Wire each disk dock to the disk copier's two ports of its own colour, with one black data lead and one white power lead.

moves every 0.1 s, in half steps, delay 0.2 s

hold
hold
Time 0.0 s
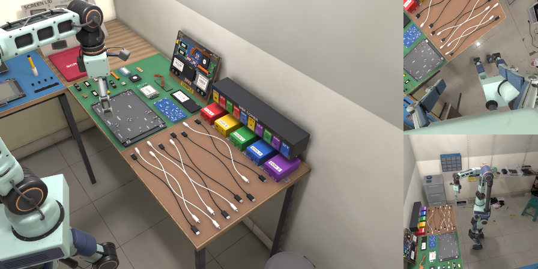C544 R424667462500600500528500404138e369599393

hold
Re508500493
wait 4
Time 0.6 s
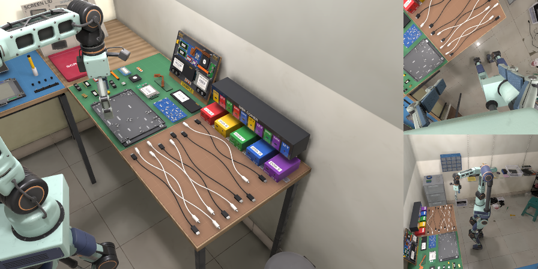C544 R424667462500600501528501404138e370599392

B503501506
B511502520
B521504536
B530506551
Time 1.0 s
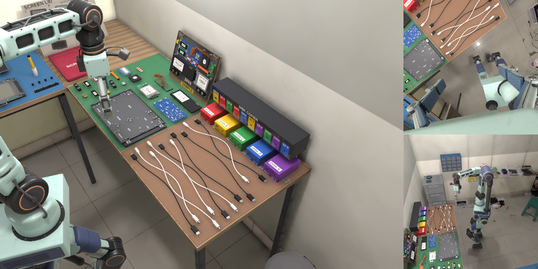C544 R423667464500600501530501405138e372599393

B536508561
B538509565
B538509566
B534507559
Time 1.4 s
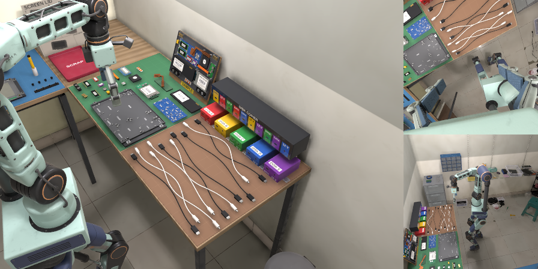C544 R424667478500600501544501410138e381599398

B527506548
B519504534
B509502517
hold
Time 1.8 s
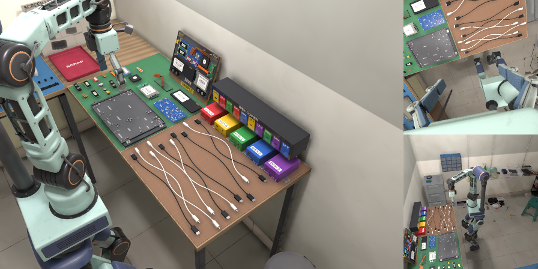C544 R421667495500600500559500419138e395599411

hold
hold
hold
hold
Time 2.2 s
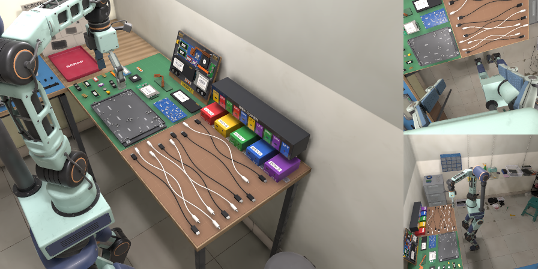C544 R421667495500600500560500420138e395599411

hold
R500502500
R500508500e500508500
R500520500e500522500
R500534500e500536500
R500546500e500542500
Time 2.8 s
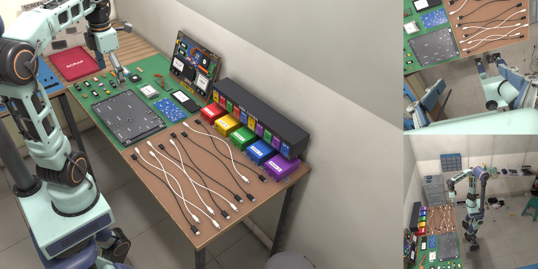C544 R421668495500600500560501420138e395600411

R500554500e500542500
R500550500e500542500
R500540500e500542500
R500540500e500542500
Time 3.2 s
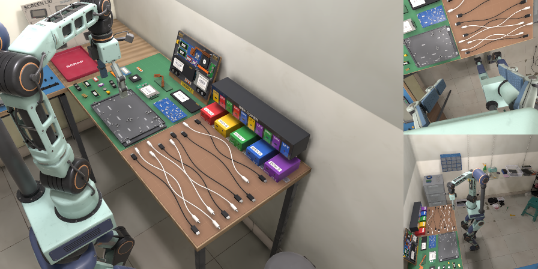C544 R421679495500600500560500420138e395611411

R500542500e500542500
R500542500e500542500
R500540500e500542500
R500540500e500542500
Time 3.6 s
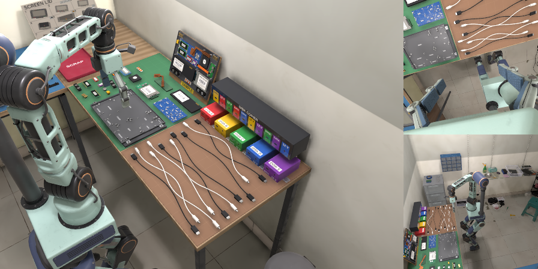C544 R421688495500600501560501420138e395620411

R500540500e500540500
R500540500e500540500
R500540500e500542500
R500536500e500542500
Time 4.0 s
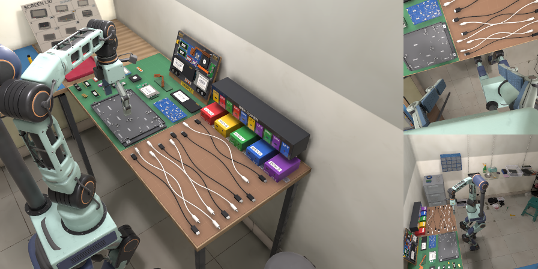C544 R421697495500600501560501420138e395629411

R500524500e500538500
R500512500
hold
hold
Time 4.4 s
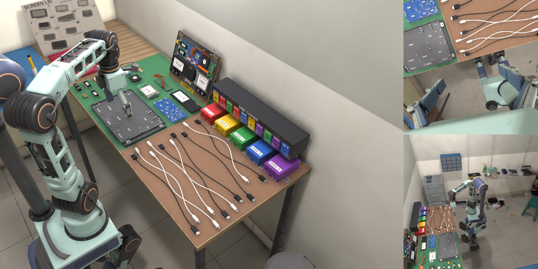C544 R421704495500600500560500420138e395636411

hold
hold
R512502497501500498500
R530502492504498495500
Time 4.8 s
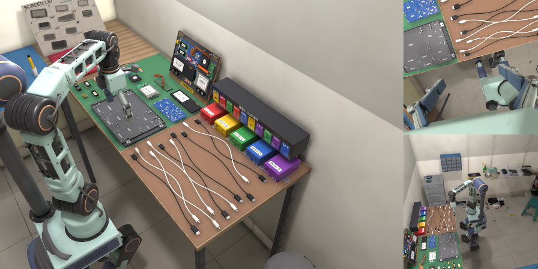C544 R421704495500600500560500420138e395636411

R555504486506498492500
R576508480508496488500
R588510477511496485500
R595508476512496484500
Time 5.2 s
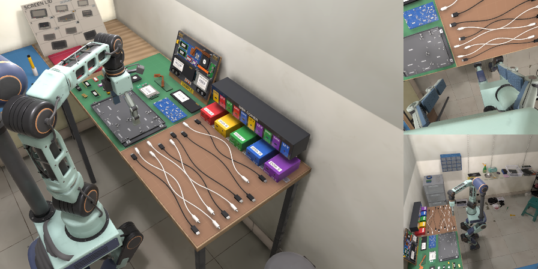C544 R432705493505600505561500421138e395636408

R595508476511496485500
R595510476511496485500
R591508476511496485500
R583508479509496485500
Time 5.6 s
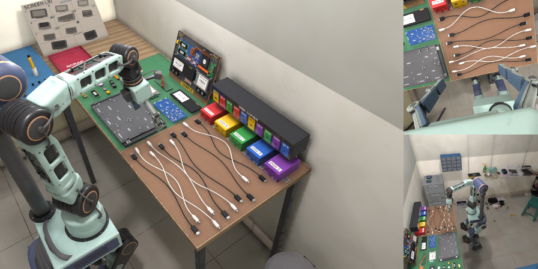C544 R450707488514598513564501423138e394637405

R562506485508498488500
R537504491505500494500
R518502495502500496500
hold
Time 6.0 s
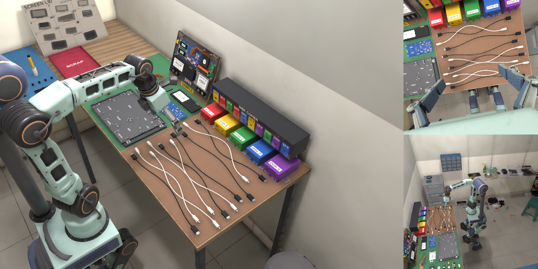C544 R466708484522595520565501424138e393637403

hold
hold
hold
R509506504501500498460
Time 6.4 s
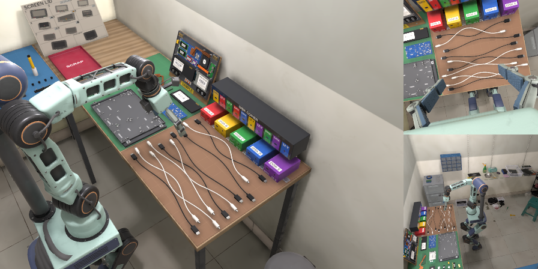C544 R467708483523595520565500424138e393637403

R520514509501502498460
R539528516500504500460
R553538523501504498460
R564546528501504498460
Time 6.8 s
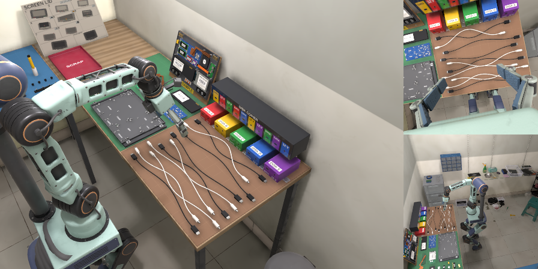C544 R470711485524595520565500424128e394637405

R568548530503504499460
R570550529504504497460
R570548529502504496460
R565546526502504496463
